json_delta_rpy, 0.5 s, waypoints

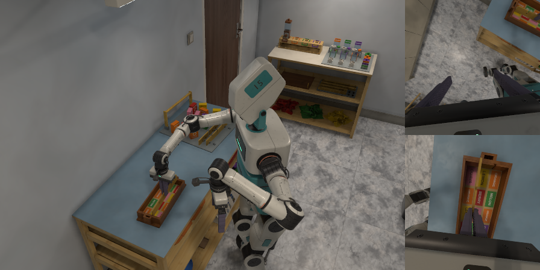R 545 -37 83, 0 0 -100, 86 -52 0, 5. L 330 400 376, 0 0 -100, 0 -100 0, 128. Base. Camera 498 1281 1481, -10 -79 -61, -99 15 -2

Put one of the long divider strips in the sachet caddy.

{"right": {"position": {"x": 0.9, "y": -0.2, "z": -29.3}, "rotation": {"roll": 0.1, "pitch": 0.0, "yaw": 0.0}, "grip": 0.05}, "left": {"position": {"x": 0.0, "y": -0.1, "z": 0.1}}}
